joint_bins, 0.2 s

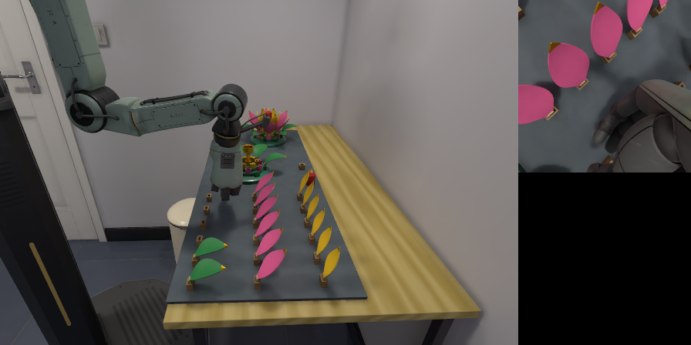R joints 48 -3 104 7 -110 73, 349 -190 87, 27 67 -69, -41 -57 -71, 24, tips 19 35 149, 31 78 150, 8 78 150, -13 49 80. Torso joints 760. Base. Camera -52 -815 509, 56 68 -47, 77 -64 0

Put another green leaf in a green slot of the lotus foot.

140 138 119 115 127 71 53 128 128 128 128 128 128 128 128 128 128 128 128 128 128 128 128
